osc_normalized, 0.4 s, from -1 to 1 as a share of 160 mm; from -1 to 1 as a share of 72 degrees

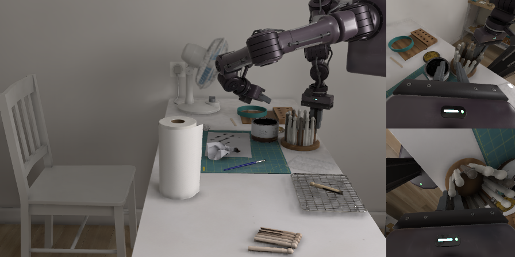R 264 2 91, 0 -1 -100, 100 10 0, 13. L 431 106 187, -23 -85 -48, -97 26 0, 26. Base. Camera -503 1811 687, 57 -76 -31, -80 -60 0

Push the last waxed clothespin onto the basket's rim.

[0.004, -0.007, -0.118, 0.000, 0.000, 0.000, 0.99, 0.000, 0.000, 0.000, 0.000, 0.000, 0.000, 0.52, 0.000, 0.000, 0.000]
